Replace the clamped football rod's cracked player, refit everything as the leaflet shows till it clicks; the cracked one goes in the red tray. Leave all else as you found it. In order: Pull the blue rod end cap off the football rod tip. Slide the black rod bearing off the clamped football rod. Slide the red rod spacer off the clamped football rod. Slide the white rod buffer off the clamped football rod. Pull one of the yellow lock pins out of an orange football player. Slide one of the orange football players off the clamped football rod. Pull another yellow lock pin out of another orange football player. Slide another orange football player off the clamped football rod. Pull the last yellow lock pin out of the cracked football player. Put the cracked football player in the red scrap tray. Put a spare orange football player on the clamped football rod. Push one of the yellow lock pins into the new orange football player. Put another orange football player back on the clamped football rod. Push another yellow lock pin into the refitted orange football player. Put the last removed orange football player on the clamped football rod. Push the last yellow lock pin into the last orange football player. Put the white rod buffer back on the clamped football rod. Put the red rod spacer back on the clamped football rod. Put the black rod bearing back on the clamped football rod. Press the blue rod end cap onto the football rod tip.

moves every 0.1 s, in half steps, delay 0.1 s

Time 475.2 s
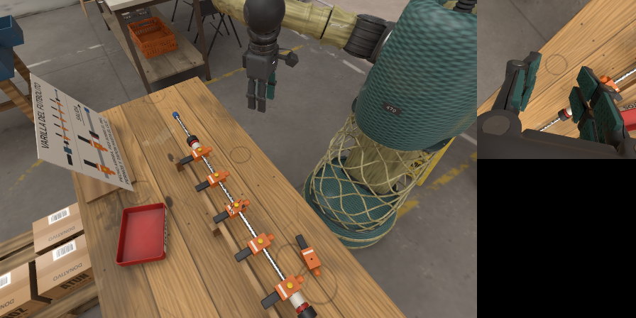C553 R507620389501600500451500413050e487594503

R400516540500520503500e510528550
R402520541500520503500
R403522543500520503500
R404526545502518501500
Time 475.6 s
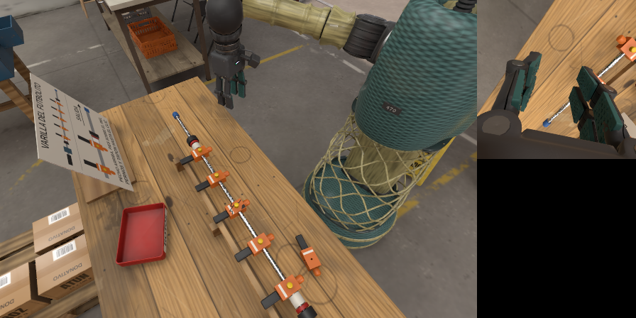C553 R485624398500600500438500421050e489599514

R405528547502518501500
R407530548500518503500
R408530549500518503500
R410534550499518502500e512522531
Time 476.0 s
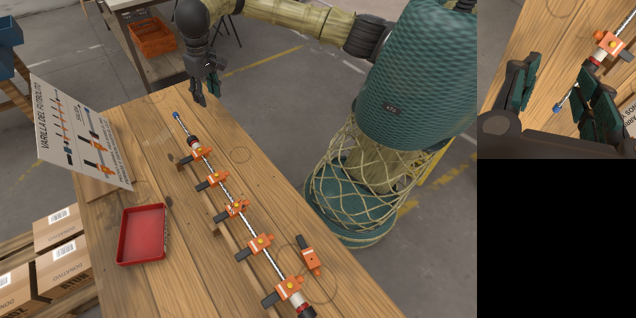C553 R465631409501600500428501430050e492603522

R410534547499518502500e509522524
R408536549500518503500e509516522
R411534549500518503500e507516518
R417532548502516501500
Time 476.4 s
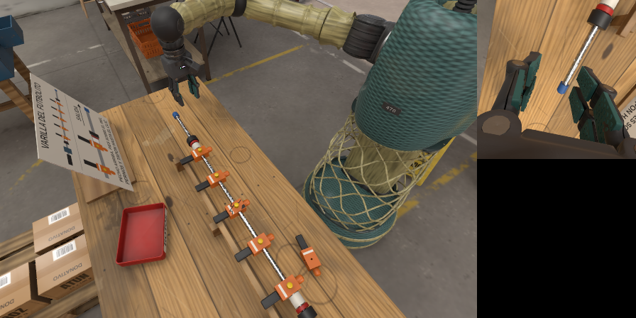C553 R445639420501600500419500441050e494607527

R423530543502516501500
R443522530500512503500
R466512519500506503500
R484502508
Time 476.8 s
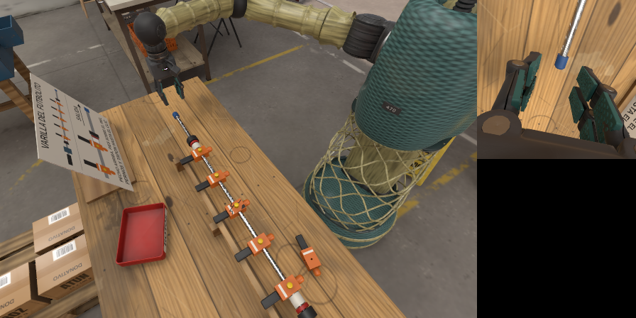C553 R433644428501600500415500448050e495609528

hold
hold
hold
hold
hold
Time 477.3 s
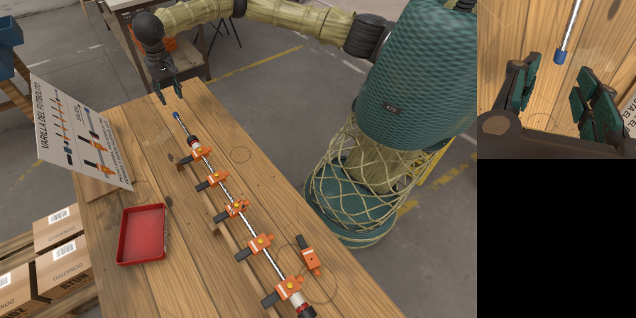C553 R432644428500600500415500448050e495609528

hold
R504498498
hold
R501498498
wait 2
R500510500500502500488
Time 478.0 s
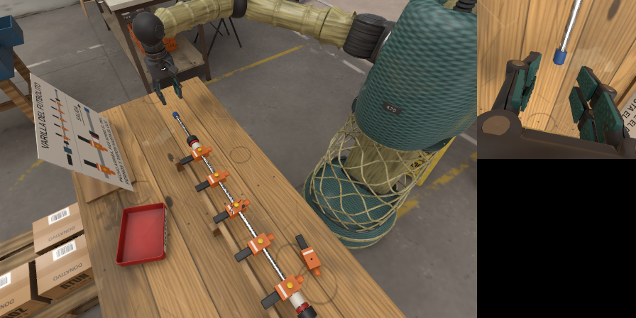C553 R432644428500600500415500448050e495609528

R499524502
R496544502
R494560501
R494566501
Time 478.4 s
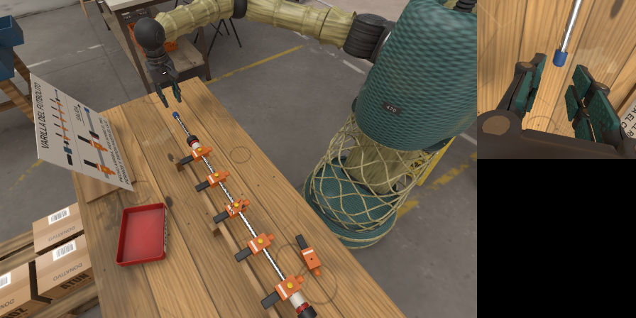C553 R431652428500600500414500449038e495611529

R497558500
R500544500
R501528498
R501512498
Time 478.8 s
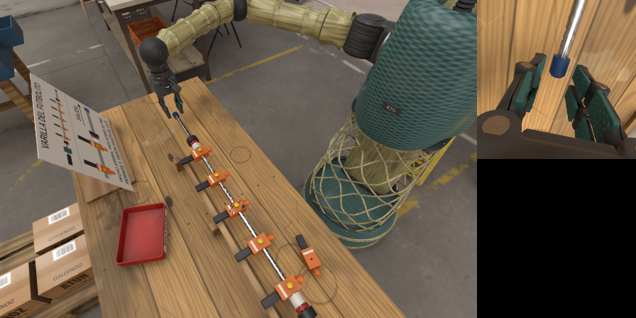C553 R431663428500600500414500449038e495613529

hold
hold
R503498500500500500462
hold
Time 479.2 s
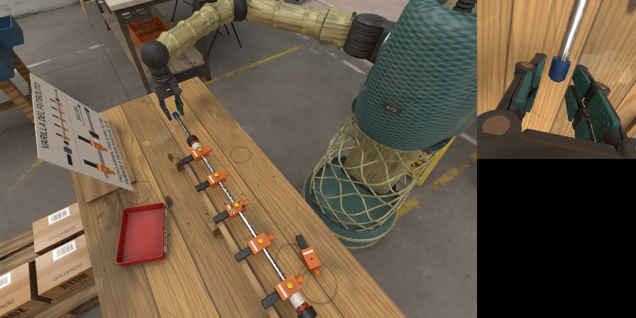C553 R431664428500600500414500449036e495613529

hold
hold
hold
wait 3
R495498506
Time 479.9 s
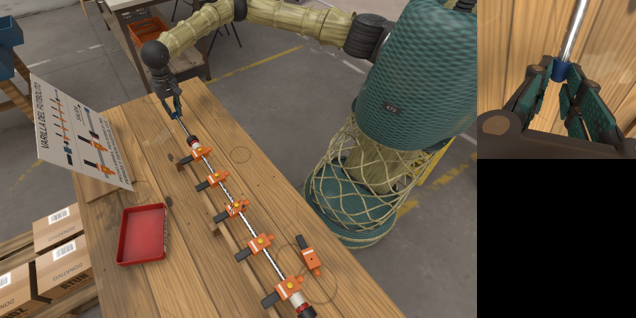C553 R431664428500600500414500449020e495613529

R490498517
R480498533
R472500544e508510516
R454502551
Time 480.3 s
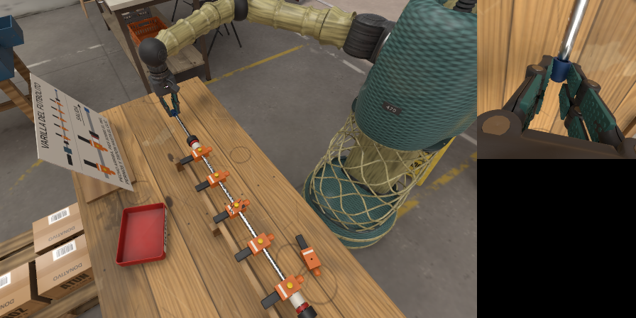C553 R427664435500600500414500448020e497614532

R436504555
R429512545
R433526530
R455546514
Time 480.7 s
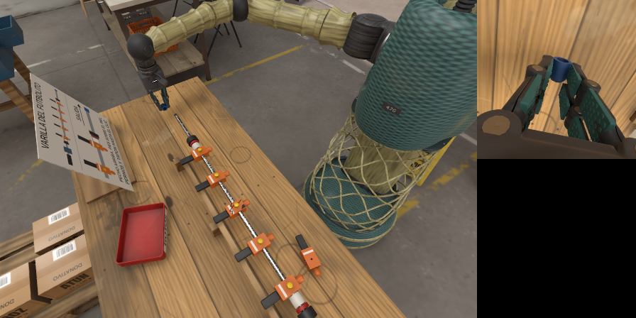C553 R414667444501600500414501449020e496614532

R478560506
R496554502
R501540498499500502500
R502528497
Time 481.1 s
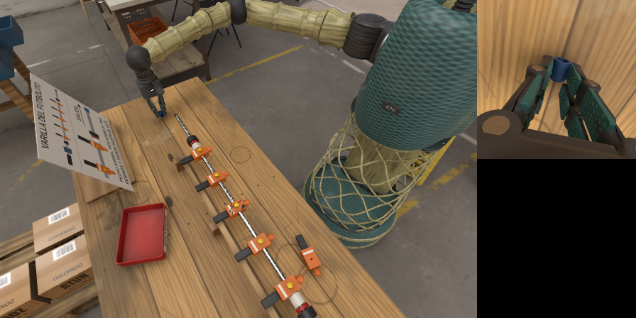C553 R409679446500600500414500449020e495616530

R502520497
R505510496
hold
hold
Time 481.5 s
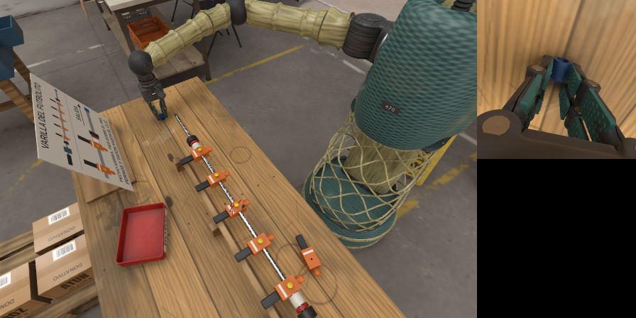C553 R409681446500600500414500449020e495617530

hold
R500502500
R500500500
hold
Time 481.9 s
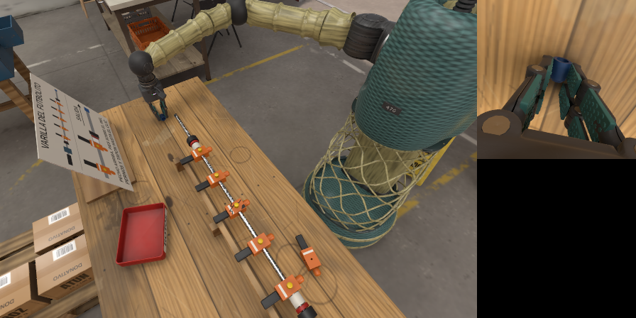C553 R409681446500600500414500449020e495617530

R499500502500500500518
hold
hold
hold
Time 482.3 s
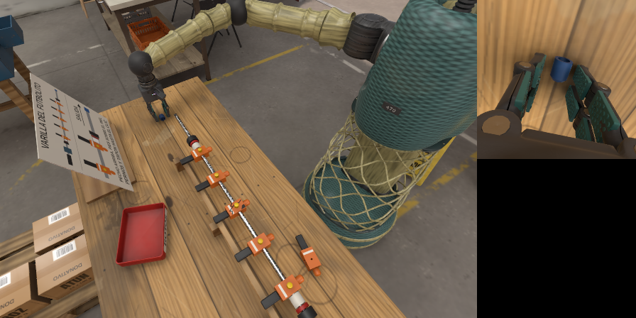C553 R409682446500600500414500449039e495617530

hold
hold
hold
hold
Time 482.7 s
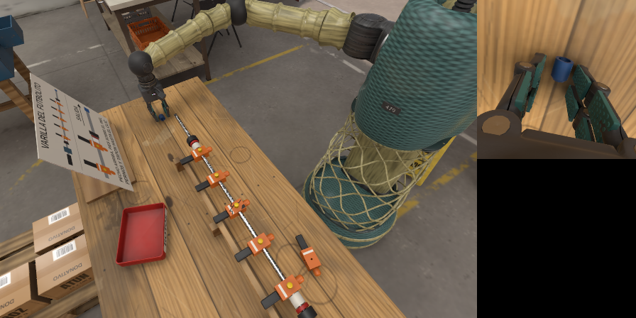C553 R409682446500600500414500449039e495617530

R501484498
R501468498
R503442500e502496504
R503422500
